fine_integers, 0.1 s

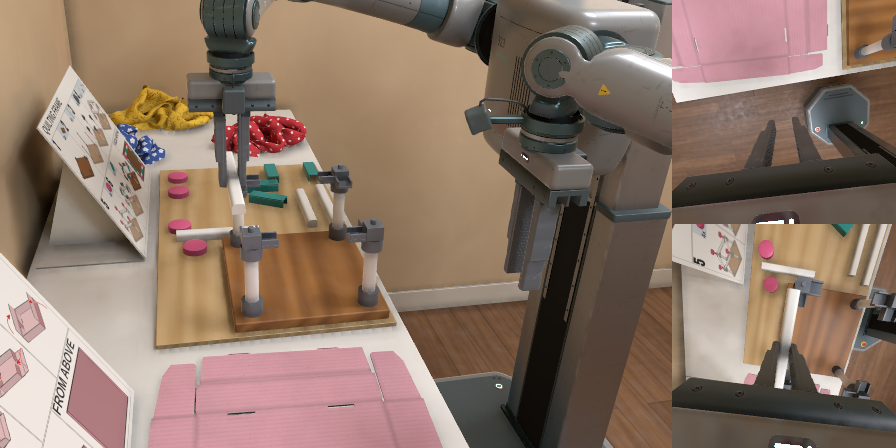R 637 87 213, 1 -4 -100, -100 -1 -1, 19. L 313 449 221, 0 0 -100, -2 -100 0, 31. Base. Camera 714 1100 640, -21 -87 -45, -97 22 4
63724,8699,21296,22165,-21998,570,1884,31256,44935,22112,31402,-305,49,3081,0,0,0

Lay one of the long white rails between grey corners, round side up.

62053,8064,19936,21994,-21942,588,0,31321,44960,22078,31406,-306,41,3081,7,-2,0
